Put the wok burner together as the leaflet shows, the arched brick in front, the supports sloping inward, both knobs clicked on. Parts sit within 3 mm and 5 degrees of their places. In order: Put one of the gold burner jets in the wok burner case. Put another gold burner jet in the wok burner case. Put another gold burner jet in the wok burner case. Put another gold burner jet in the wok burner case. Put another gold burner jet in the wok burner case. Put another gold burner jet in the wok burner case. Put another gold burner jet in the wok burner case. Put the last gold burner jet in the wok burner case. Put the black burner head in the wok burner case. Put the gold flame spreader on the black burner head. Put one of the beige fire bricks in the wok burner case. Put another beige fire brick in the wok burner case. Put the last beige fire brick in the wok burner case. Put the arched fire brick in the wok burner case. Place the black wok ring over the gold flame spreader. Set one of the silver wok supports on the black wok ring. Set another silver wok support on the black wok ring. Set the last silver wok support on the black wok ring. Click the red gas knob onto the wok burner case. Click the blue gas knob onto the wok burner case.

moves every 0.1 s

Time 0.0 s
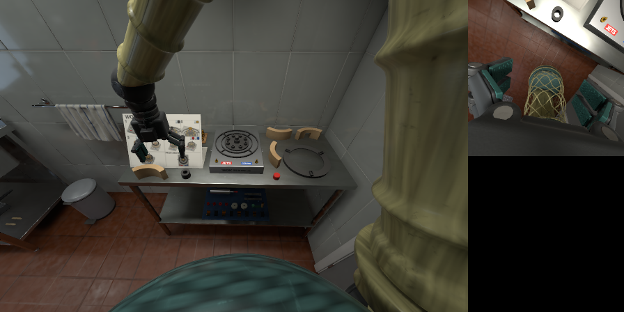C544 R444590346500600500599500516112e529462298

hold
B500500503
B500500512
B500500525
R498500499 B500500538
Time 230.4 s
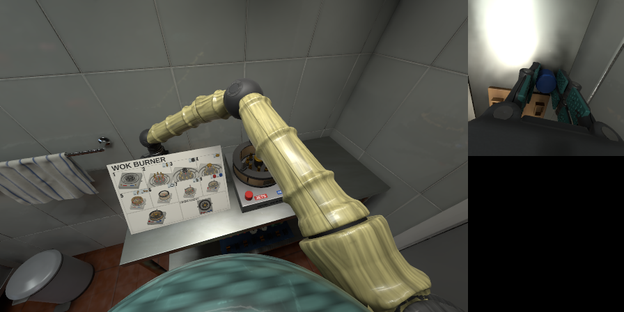C544 R407664396497600509478490597032e510548361

R500475500
R502465500
R512463503e517478500
R527468508e530479504
R542476513e540479506
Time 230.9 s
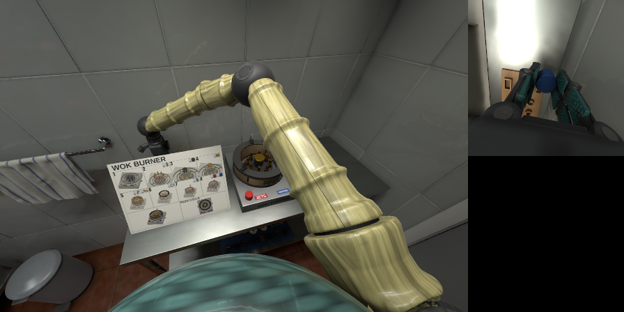C544 R413648398497599510478489597032e518537361

R553481515e547479506
R558485516e552483506
R560486517e553485504
R560487517e552487502
R561487517e553489500
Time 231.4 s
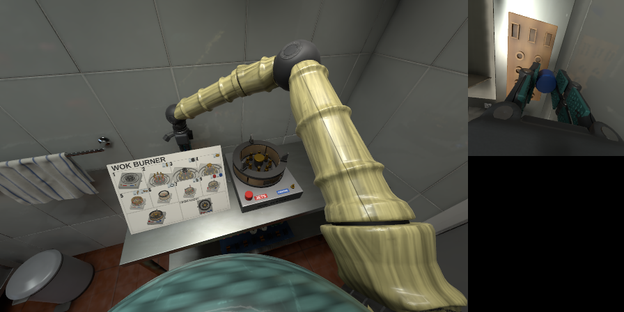C544 R443639406496599510478490597032e545527363

R562486518e554489497
R561486517e552490495
R561486516e551491493
R561486516e550493491
R561487511e551494489
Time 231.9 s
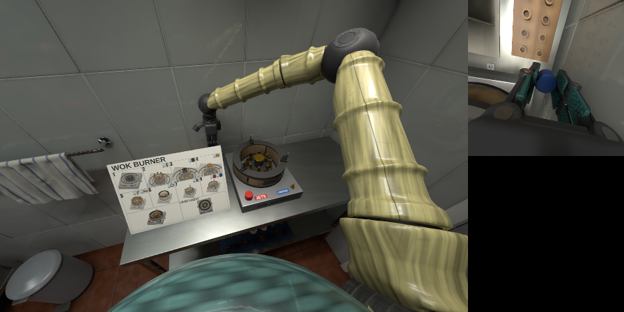C544 R477632415497599510478490597032e575522360

R561486503e552492485
R561486492500505499500e551487480
R557486479500514499500e547482475
R554486470500523499500e543477471
R550486463499528499500e538475468
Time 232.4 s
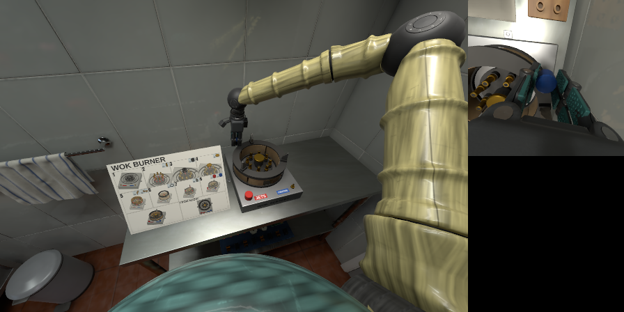C544 R508625409498599511497489599032e602514347

R549486461499531499500e536474466
R549486460499533499500e535476464
R549486461499533499500e535479462
R548486461499532499500e535482460
R549487460499532499500e535485458
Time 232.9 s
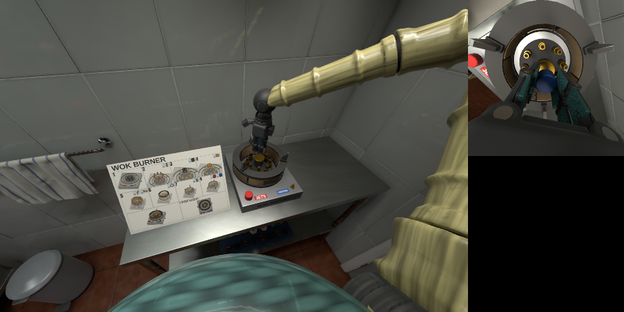C544 R535617387504599510553490584032e623502327

R549488460499533499500e536488456
R550491460499533499500e536493456
R550496460498533499500e536497455
R547505462499530499500e534502459
R543515466499524499500e530508466
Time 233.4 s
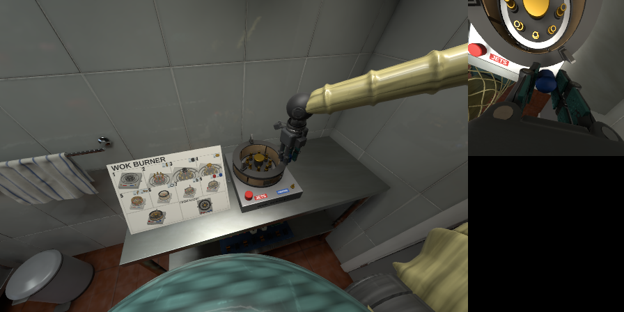C544 R562615366508600505591491541032e644501302

R533527474499516499500e521512482
R520540485499508499500e509514502
R509544494e499512517
R502541498e494511522
R499531499e495510519
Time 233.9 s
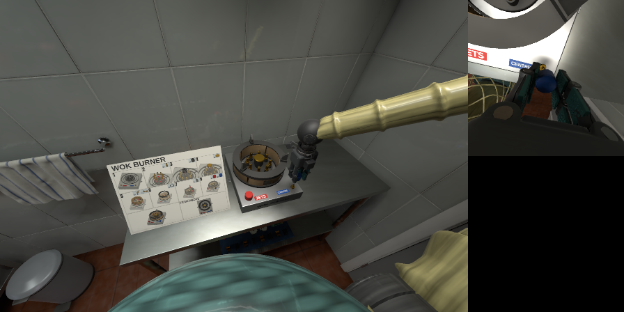C544 R572635358509600502596491527032e649508303

R499521499e497508513
R500513500e498505508
R500508500e499503504
R499504500e499502503
Re499501501
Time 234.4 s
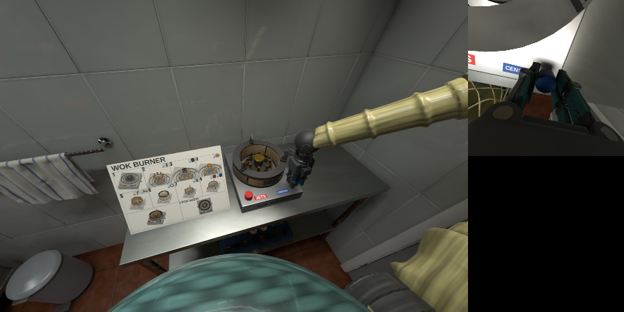C544 R572642358509600503596491527032e648511308

hold
hold
hold
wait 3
R500502499
R500504498
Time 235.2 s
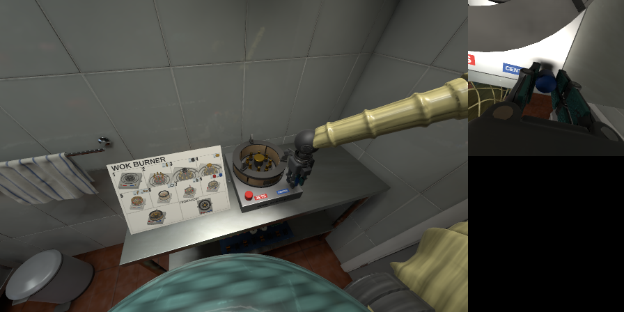C544 R572643358509600503596491527032e648510308

R500506499
R499507500
R499508500
R500509499e500505505
R500509499e500506506
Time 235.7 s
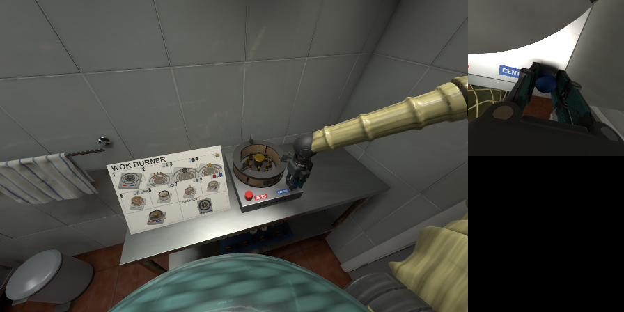C544 R572647358509600503596491527032e647512311

R500508500e499505506
R500507500e498503505
R500507500e498503504
R500508499e495502507
R500509499e495501507
R499509500e494501508
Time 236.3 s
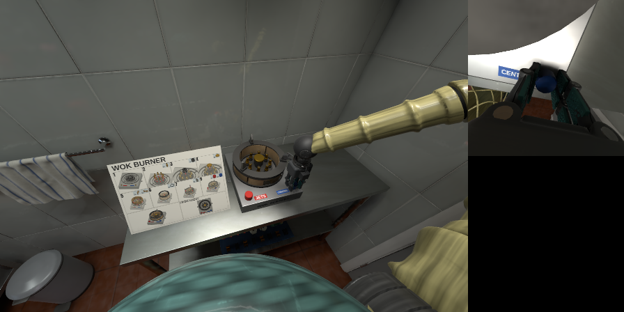C543 R572648358507600503596492527032e648514312

hold
hold
hold
R499505500
R499500500
R499498500
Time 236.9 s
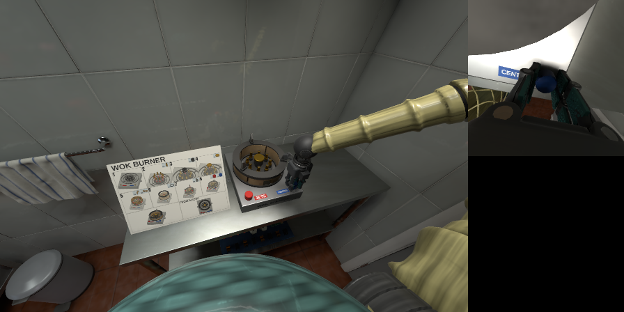C544 R571648358507600503596492527032e647513311

R499497500
R500497499
hold
hold
R499497500501500498512
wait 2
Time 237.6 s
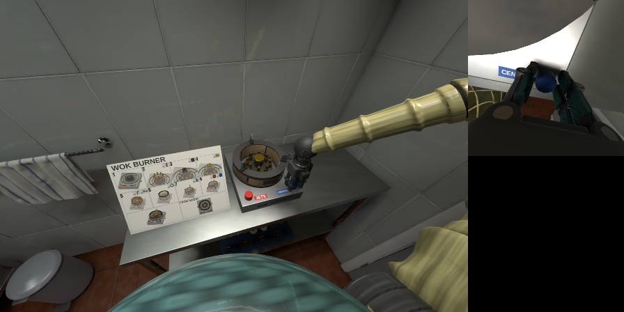C544 R572647358508600503596492527045e647513311

R500499499
R500496499
R500488500
R500475500e506492484
R499463499e509489477
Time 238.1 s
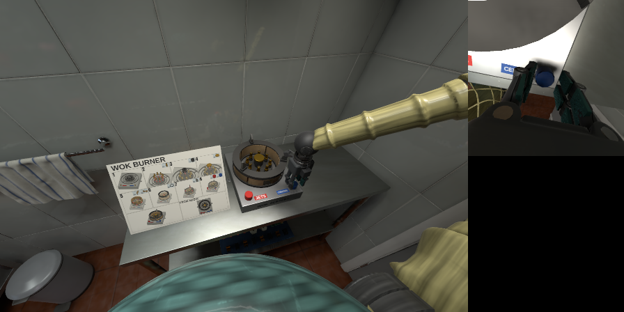C544 R572642358509600503596490527045e648510307

R499456499e508487474
R499452500e506485473
R499456500e505488475
R499463500e503490480
R500473500e501493487
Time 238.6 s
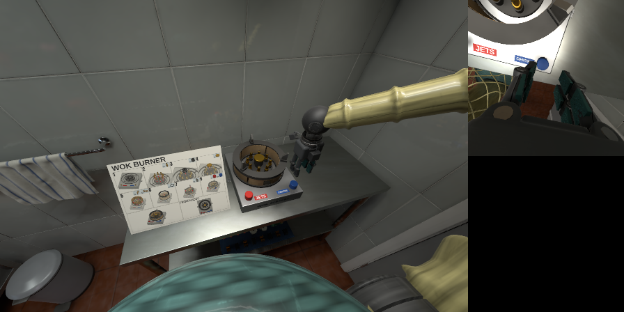C544 R572619358509600504596491527045e652504293

R500481501e501495491
R499488500
R499493500
R499496500
R500498500
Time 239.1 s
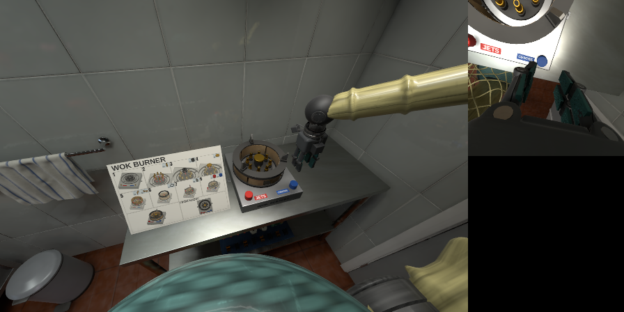C544 R572612358509600504596490527045e652502290

hold
hold
hold
hold
hold
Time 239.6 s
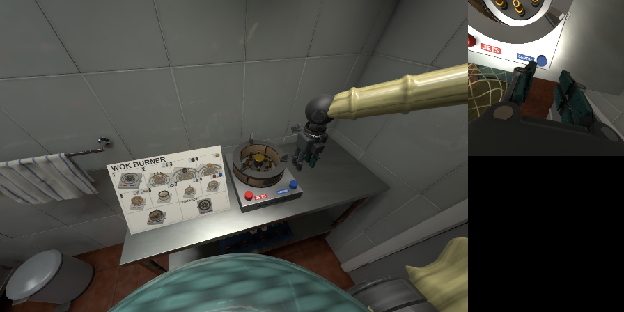C544 R572612358509600503596490527045e652502290

hold
hold
hold
hold
hold
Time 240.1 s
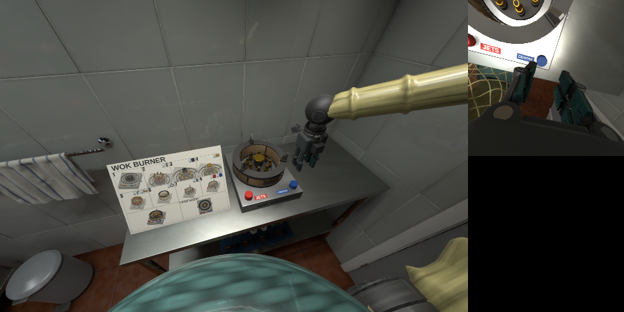C544 R572612358509600503596490527045e652502290

done
